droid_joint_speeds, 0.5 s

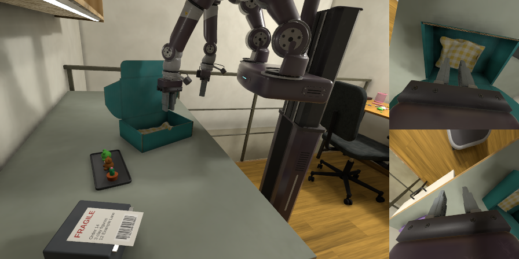R joints 4 24 29 132 -1 -10 1, 294 -204 149, 6 0 -100, 6 100 0, 40. L joints -22 35 37 82 -3 26 -22, 443 41 131, 3 1 -100, 73 69 3, 24. Torso joints 791. Base. Camera 347 888 413, -3 -92 -40, -100 -1 9

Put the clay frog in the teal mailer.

[0.00, 0.00, 0.00, 0.00, 0.00, 0.00, 0.00, 0.58, 0.09, -0.10, -0.01, 0.07, 0.01, 0.04, -0.10, 0.75, 0.000, 0.000, 0.000, 0.000]
